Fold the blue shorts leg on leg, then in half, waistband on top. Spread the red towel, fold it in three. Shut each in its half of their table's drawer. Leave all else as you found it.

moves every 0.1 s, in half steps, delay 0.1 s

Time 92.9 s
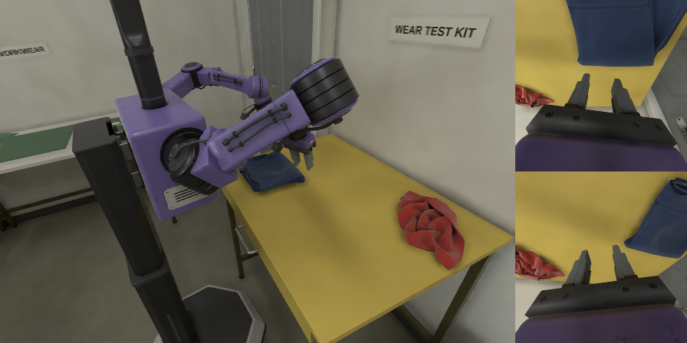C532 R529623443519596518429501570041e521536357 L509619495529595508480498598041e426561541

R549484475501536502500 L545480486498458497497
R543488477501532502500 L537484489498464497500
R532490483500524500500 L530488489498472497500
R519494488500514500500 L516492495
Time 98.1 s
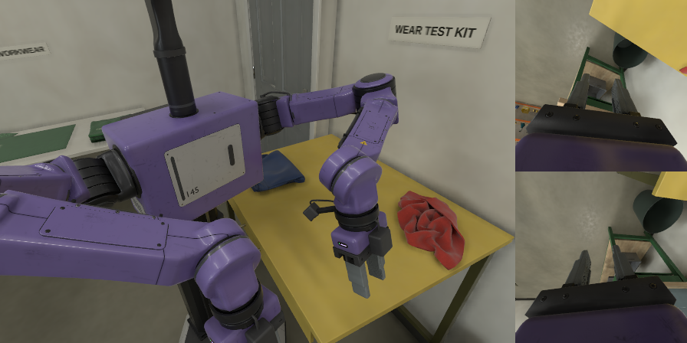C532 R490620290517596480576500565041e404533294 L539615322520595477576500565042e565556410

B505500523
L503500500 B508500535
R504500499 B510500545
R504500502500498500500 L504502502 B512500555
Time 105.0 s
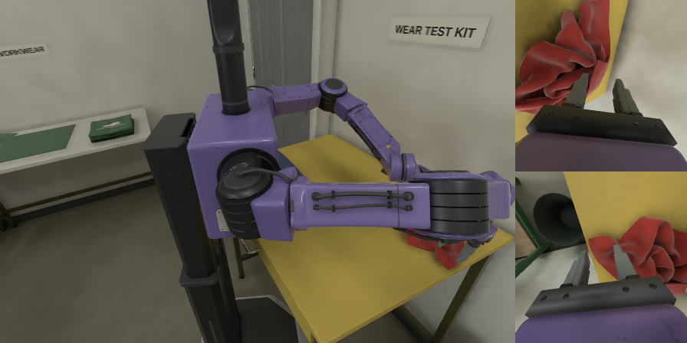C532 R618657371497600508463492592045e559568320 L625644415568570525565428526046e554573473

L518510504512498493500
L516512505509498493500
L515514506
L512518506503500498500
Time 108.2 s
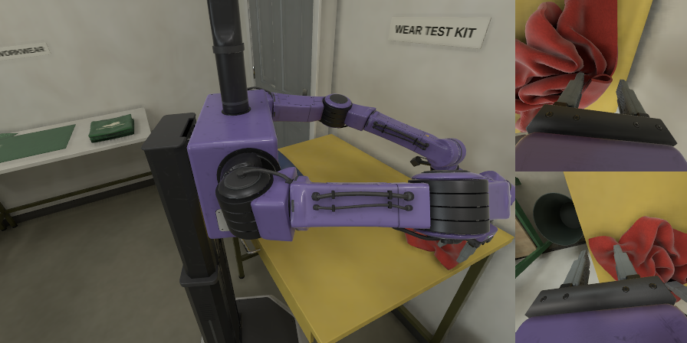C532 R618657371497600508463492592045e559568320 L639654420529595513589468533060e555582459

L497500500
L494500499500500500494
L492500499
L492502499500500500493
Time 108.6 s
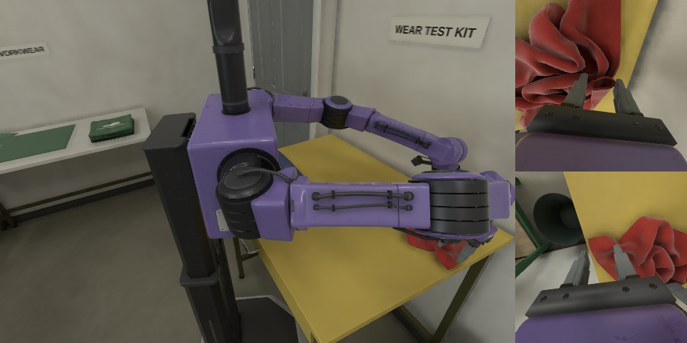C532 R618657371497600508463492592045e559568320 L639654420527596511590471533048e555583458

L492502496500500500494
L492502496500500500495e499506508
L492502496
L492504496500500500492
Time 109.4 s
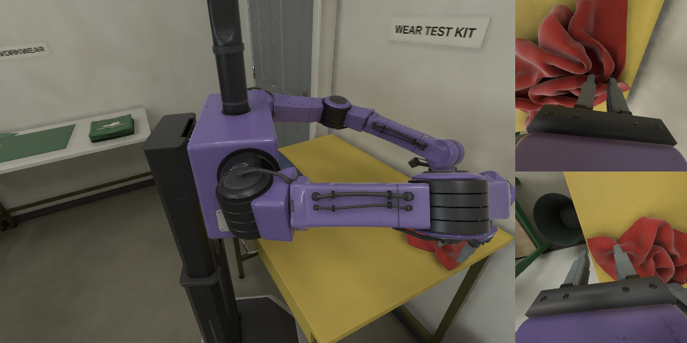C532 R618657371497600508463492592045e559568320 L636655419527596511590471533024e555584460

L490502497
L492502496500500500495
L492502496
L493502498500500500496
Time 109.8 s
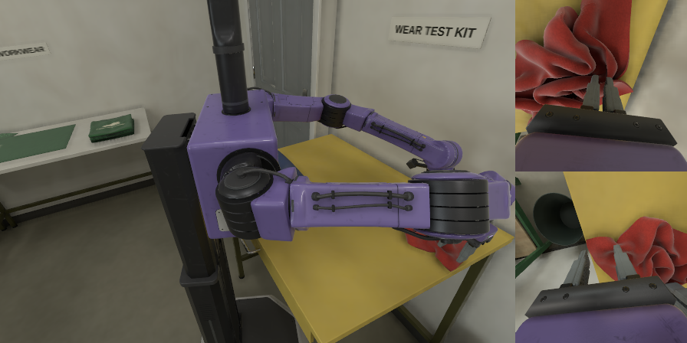C532 R618657371497600508463492592045e559568320 L635656419527596511590471534012e555583462

L492502496
L493502498500500500497
L494500499
L497500500500500500505
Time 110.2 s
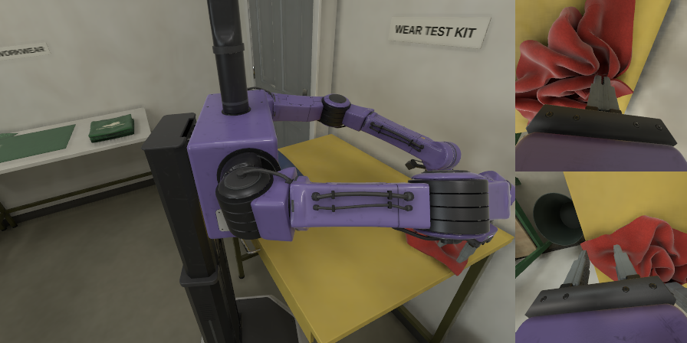C532 R618657371497600508463492592045e559568320 L634656418527596511590471534003e555583463

hold
L500500500500500500495
hold
hold
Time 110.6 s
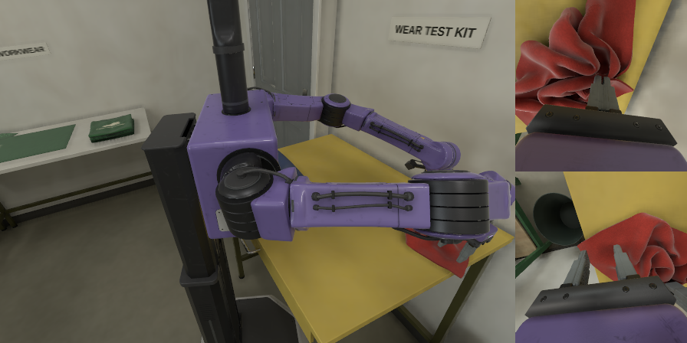C532 R618657371497600508463492592045e559568320 L633656418527596511590471534003e555583463

hold
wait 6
L497492500500500500514
L496484498500500500518
L496472498
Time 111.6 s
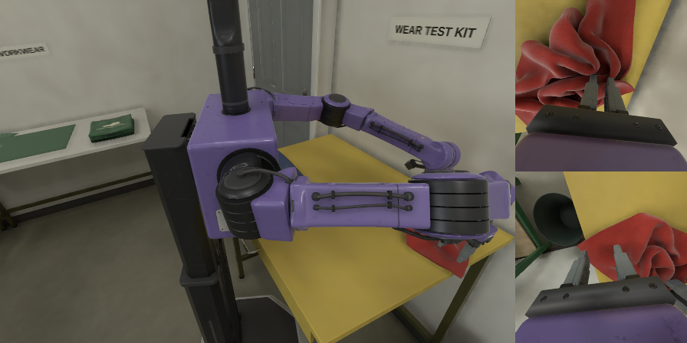C532 R618657371497600508463492592045e559568320 L633656418527596511590471534021e555583463

L496466498499498498504
L500470497494490495500
L506480498490484490505
L510488497486480488500e498502520
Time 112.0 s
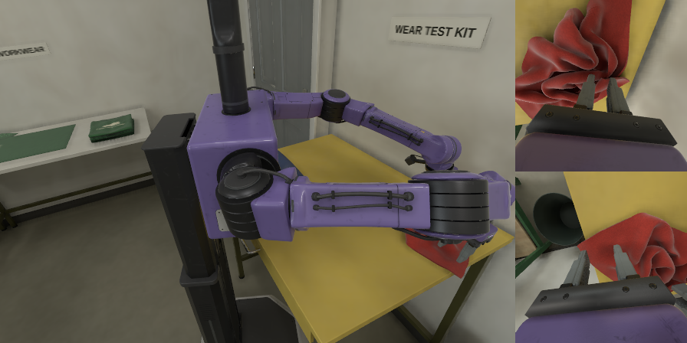C532 R618657371497600508463491592045e559568320 L633651418528595511589470535025e555580465

L515492496485478487504
L518494494485478487500
L524492494483476485505
L526492495483478485500
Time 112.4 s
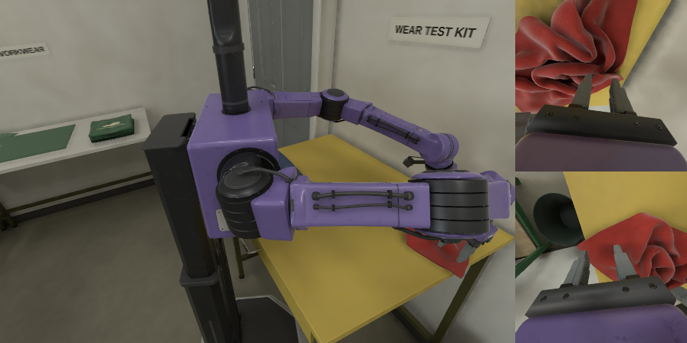C532 R618657371497600508463492592045e559568320 L636649417535594506580467550039e555580468

L529492495483478485504
L531492494485478487500
L532492493485478487505
L535494493485478487500
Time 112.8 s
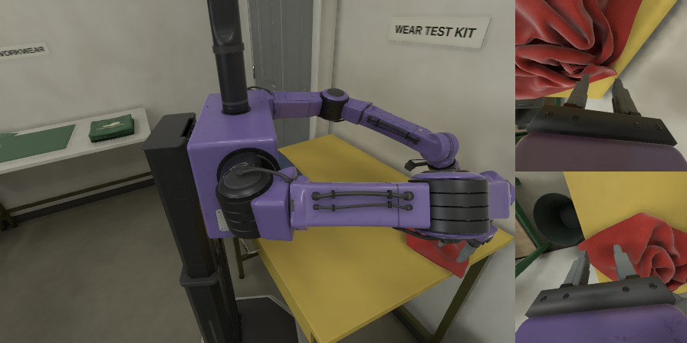C532 R618657371497600508463492592045e559568320 L641648416542591503569467564048e555580468

L535494493486478485500
L531494494487482487500
L524494494490486490500
L514498499
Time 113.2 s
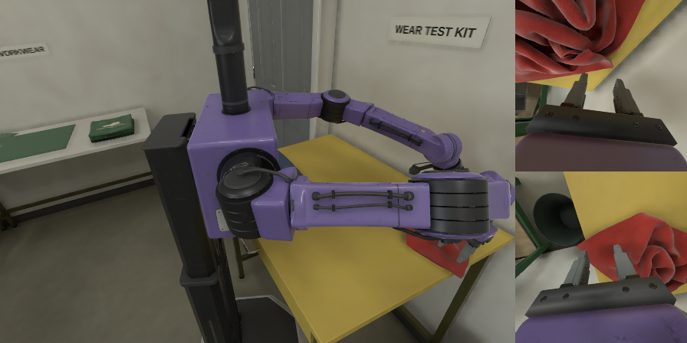C532 R618657371497600508463492592045e559568320 L646647415548588501558467574048e555580465

L507498499498496497505
hold
hold
L500500500500500500497
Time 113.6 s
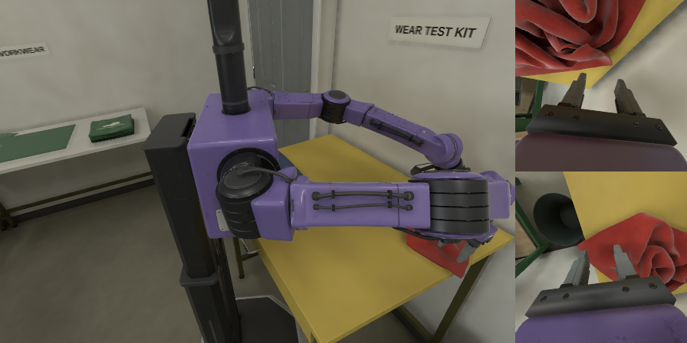C532 R618657371497600508463492592045e559568320 L648647415550587500556468577053e555580464

hold
hold
hold
R504502495503498500500
R508504491504496502500
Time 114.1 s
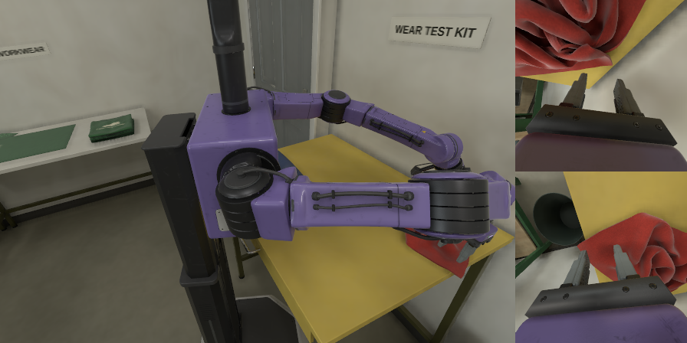C532 R618657371497600508463492592045e559568320 L648647415550587500556468577050e555580464

R513508485508494504500
R516510482511492504503
R517512479514492505500
R518512478515490503493
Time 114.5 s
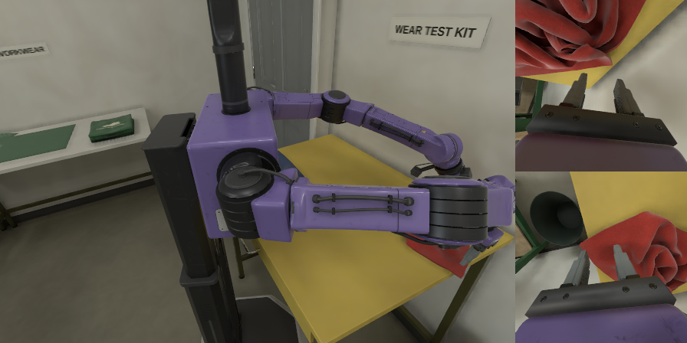C532 R620658369495599512460487591048e559571320 L648647415550587500556468577050e555580464

R518514478516490505500
R518514481516488505500
R513516485519488505500
R510518490519488505500
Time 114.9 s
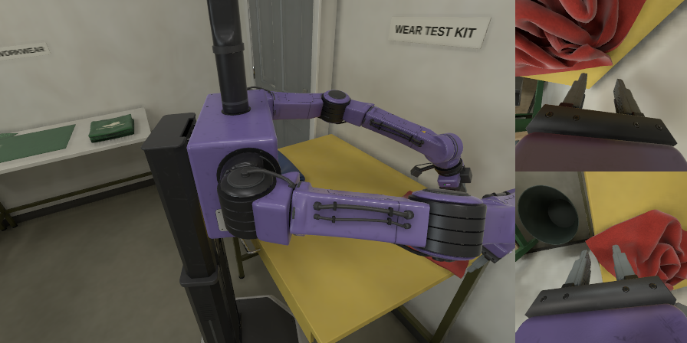C532 R623660365491597520455478587041e559576319 L648647414550587500556468577050e555580464

R504524495514492505500
R502528499507496502503
R498526504
R499520506500500500496
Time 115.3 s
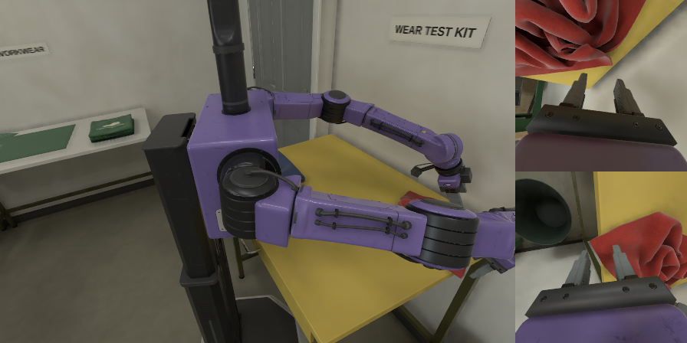C532 R625664364487595528451469582045e559582320 L648647414550587500556468577050e555580464

R499512506
hold
hold
hold
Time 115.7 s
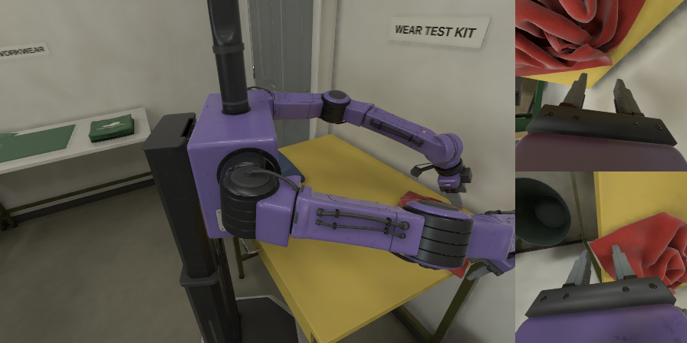C532 R625667365487595528451469581041e559584322 L648647415550587500556468577050e555580464

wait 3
R499502498
R499504498
R499506498
R500506500
R501506502
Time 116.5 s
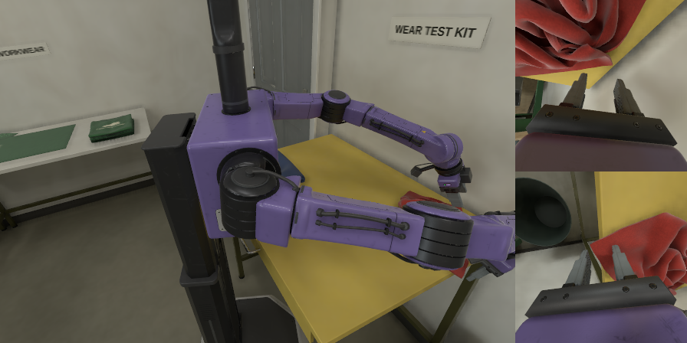C532 R624667365487595528451469582041e559584322 L648647415550587500556468577050e555580464

R501506502
R500506500
hold
R500506500
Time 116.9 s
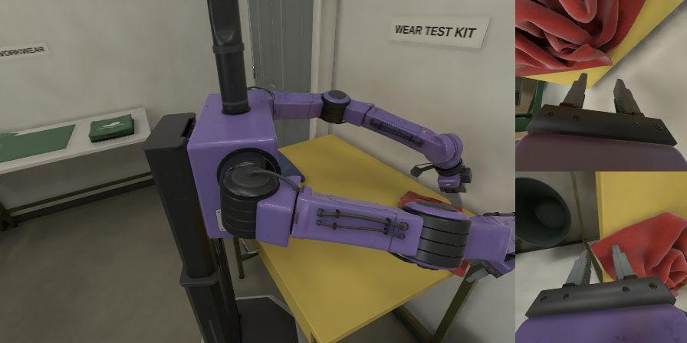C532 R625668365487595528451469582041e559585322 L648647415550587500556468577050e555580464

R498506501500500500494
R498506504
R497506502499500498495 L500500500
R496506505
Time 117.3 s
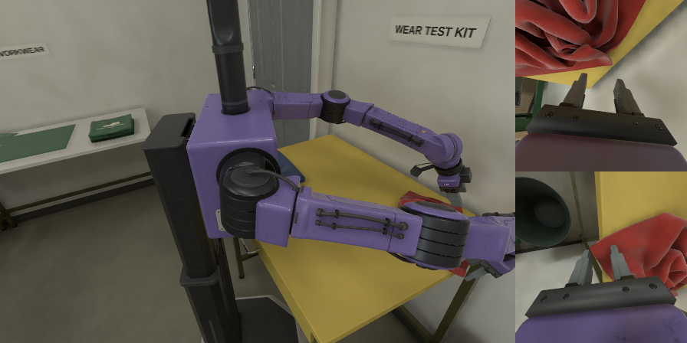C532 R624668365487595529451469581035e559585322 L648647415550587500556468577050e555580464

R496506505499500498494
R496506505
R496506505498498501495
R496504505
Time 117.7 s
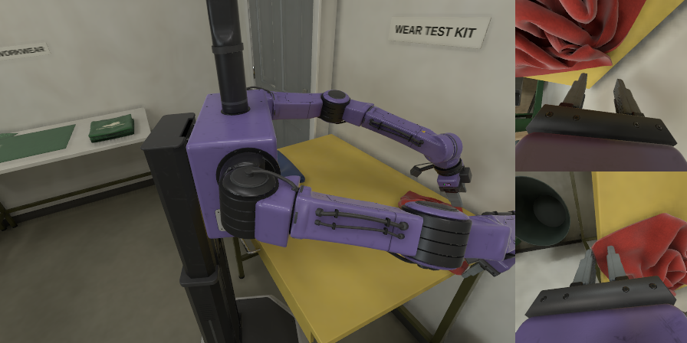C532 R624668366488595529451469582025e559584322 L647647415550587500556468577050e555580464

R495506504500500500495
R496504505
R495504504499500498495
R496504505
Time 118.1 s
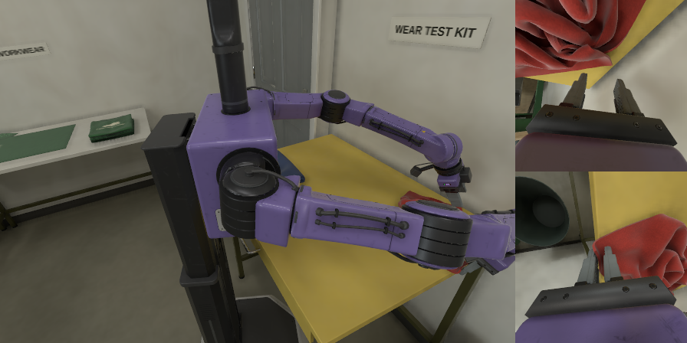C532 R623668367488595529451469581015e559584321 L648647415550587500556468577050e555580464

R495504506498498501496
R495506506
R495506506500500500500
R495504506
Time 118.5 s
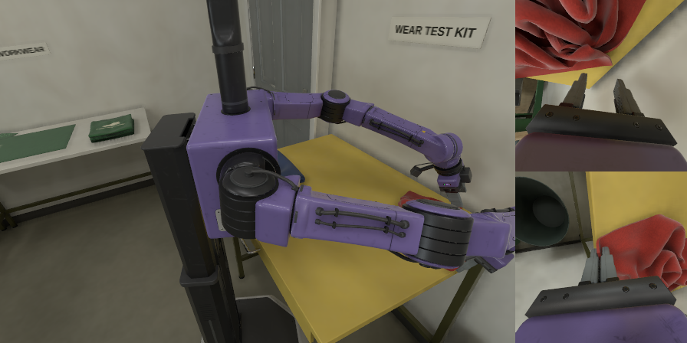C532 R623667368487595528451469581008e559583322 L647647415550587500556468577050e555580464

hold
hold
R495506504
hold
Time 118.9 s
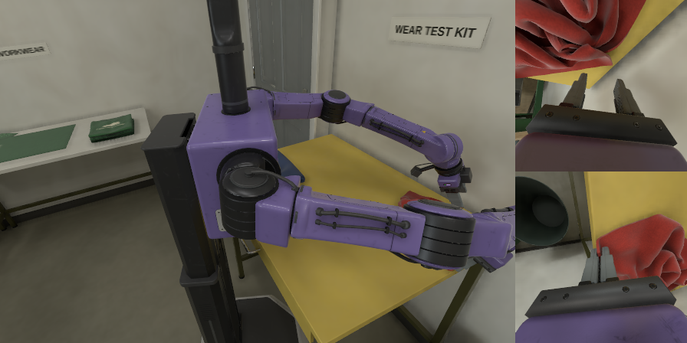C532 R623667368488595529451469581007e559582321 L648647414550587500556468577050e555580464

hold
hold
R495504504
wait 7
R494498502 L496494501
R488490501 L493486501
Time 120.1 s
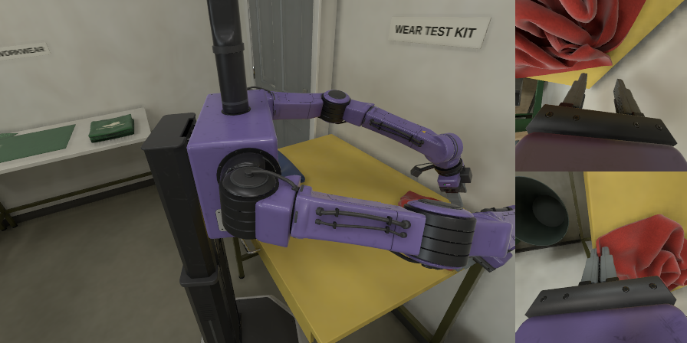C532 R623667368488595528451469581007e559582321 L648647414550587500556468577050e555580464

R480484498498500501495 L487478500501504502500e498494520
R475478497497500500500 L483474501502508503500
R472478494496498498500 L478476502508516507500
R471480495496498498500 L480476503510522510500
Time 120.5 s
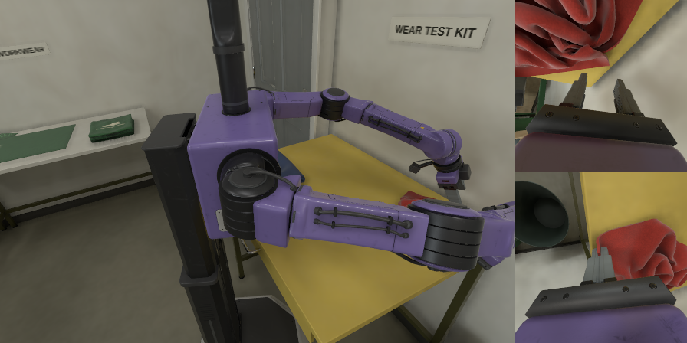C532 R619664368488595528451470582003e558579317 L645643414549587500558468575050e555579467

R466482496495498496500 L478478507511526511500
R462484497493498498500 L475478507511526511500
R458484498493498498500 L473478508511526511500
R455484497493498498500 L471478508513526513500
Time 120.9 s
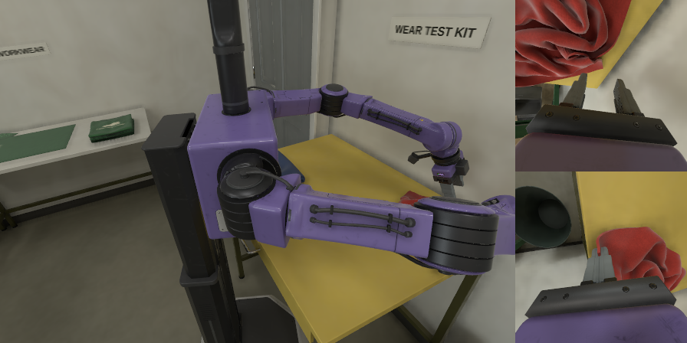C532 R614661367490596524449474582003e557574312 L641639415543590499570467563050e555577470

R452484497493498498500 L471478508513526513500
R452486497493498498500e486472473 L469482506513526513500
R452490497493498498500 L471486505511528511500
R452492497 L473488501511528511500
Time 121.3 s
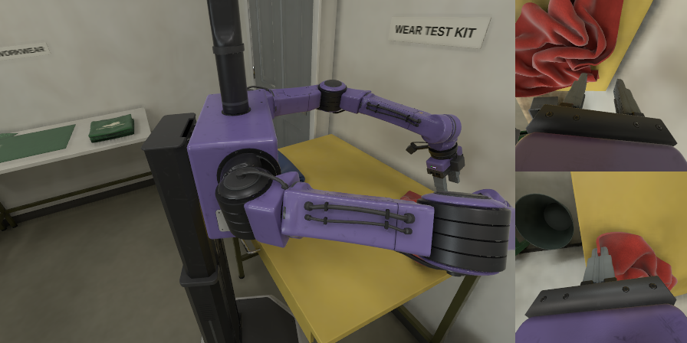C532 R606659367491597520448478582003e555568307 L636636417537593499581468549050e554574472

R454494496496498498500 L473490501509528511500e500502510
R454496496494498499500 L473492501509528511500
R453496498 L473494501507528512500
R450496498494498499500 L473494498507528512500
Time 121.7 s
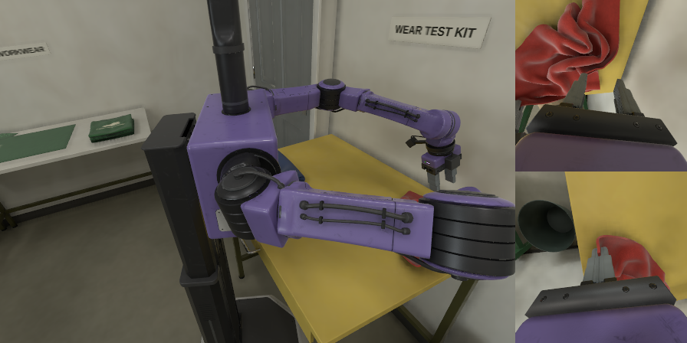C532 R598658366492598518447481582003e552564303 L632634417531595499590471532050e554573474

R450496498496498498500e486480483 L473494498507528512500
R449496496495498496500e486484483 L472494496509528511500
R449496496 L472494496509528511500
R450498498496498498500 L474496495509528511500
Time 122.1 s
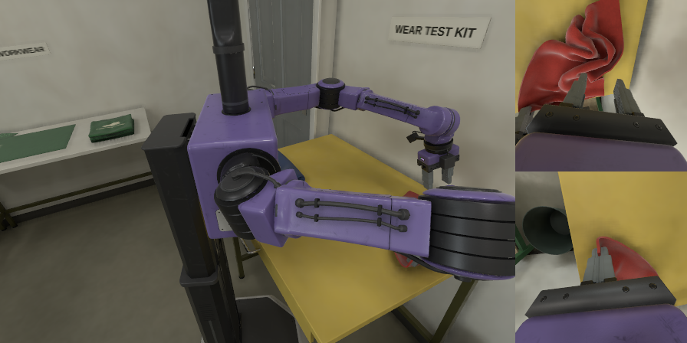C532 R589657366493599515446484582003e550560300 L627633417524597499596477515050e554573475

R459498499 L479498496506522511500
R469500499497500500500 L484500495505518509500
R482500499497500500500
L494500499
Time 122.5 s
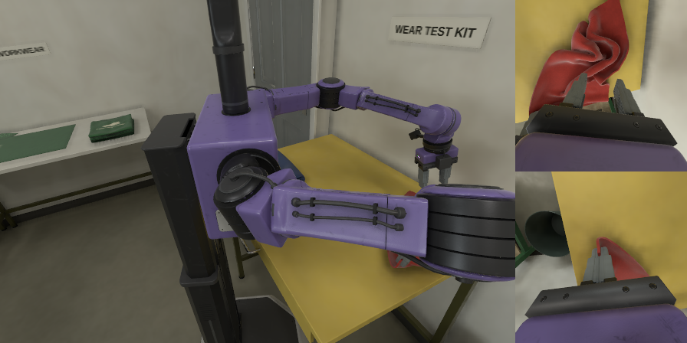C532 R582657366494599514445485582003e548558298 L624633416518598500598482502050e554572475

R497500500
hold
hold
R493498501 L498500497500506500500
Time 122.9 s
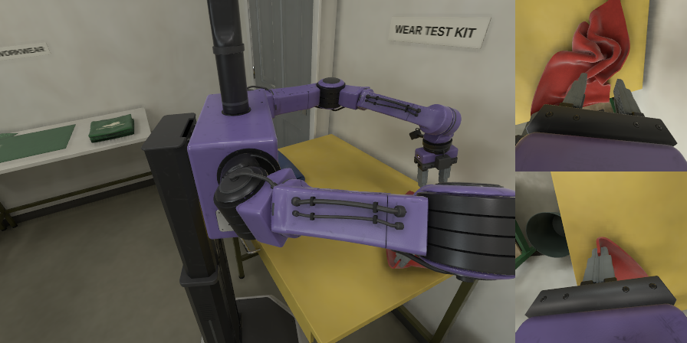C532 R582657366494599513445486582003e548557298 L623633416517598500598483501050e554572475

R483498501497502500500 L494500492502514499500
R470496501497504500500 L489500486502526499500
R463496501497506500500e494488495 L484500482502534499503e499510506
R457496503497506500500e492488493 L482500481502538499500e499512506
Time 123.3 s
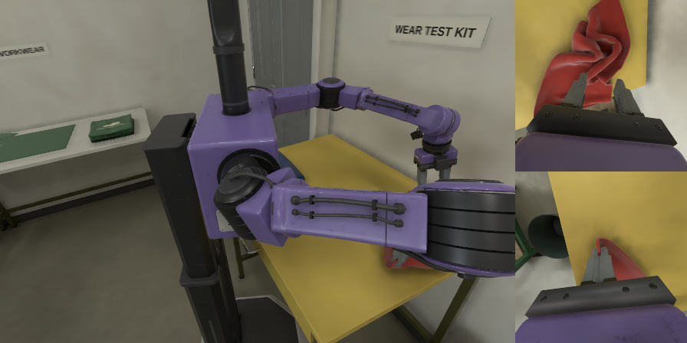C532 R579657366494599512446487583003e548556298 L622633414518598499598482491050e554572475

R457496503496506501500e494488495 L481500479502538499494e500512503
R457496503494506499500 L482500476503540500500e498506501
R457496503494506499500 L482500476503540500500e498506501
R455496504497508500500 L480500475503540500500e500506497
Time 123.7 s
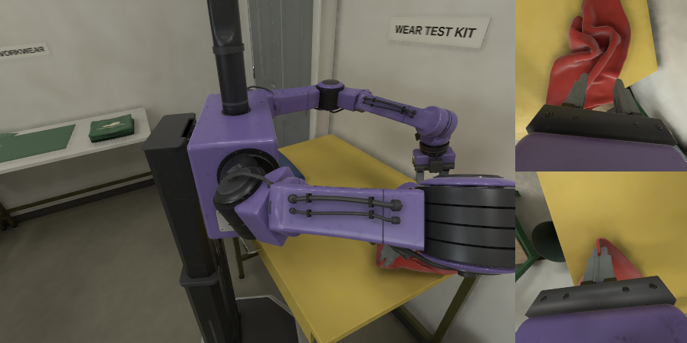C532 R571656366495599510450489586003e547554297 L619633411517598496593482468047e554574476

R455496504497508500500 L480500475502540499500e502508496
R455496504497508500500 L480498475502540499500e502508496
R458496505497506500500 L482498474502540499500e500506497
R456498506496506501500 L482500474503538500500e501508492
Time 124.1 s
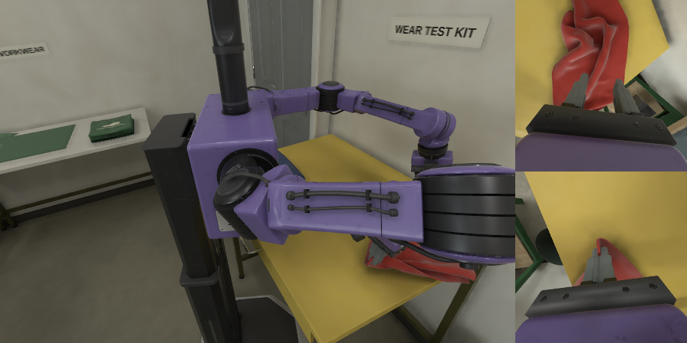C532 R564655367496600509453490588003e546551298 L616633406517598493583482447047e554575475

R456498506494506502500 L481502472503538500500
R458498505494506502500 L481502472503540498500
R459500506494506502500 L481502472503540498500
R458498508494504502500 L481502472503540498500
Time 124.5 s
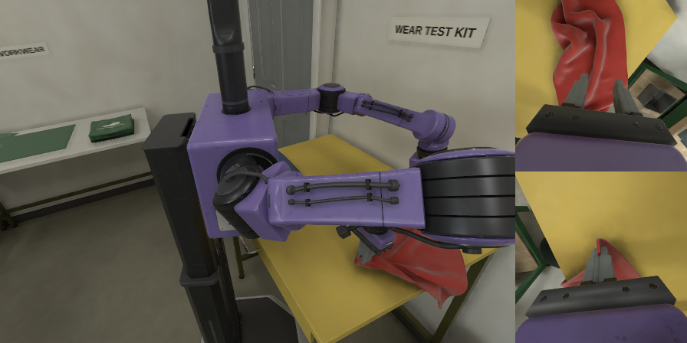C532 R557655368496600506456493590003e546548300 L613633402515598491568483429047e554576474

R458498508492504503500e507488522 L481502469503538498500
R459498506492504503500e507490522 L480504468505538496500
R459498506492506503500e507492522 L481504466505538496500
R459498506494506502500 L481506466505540496500
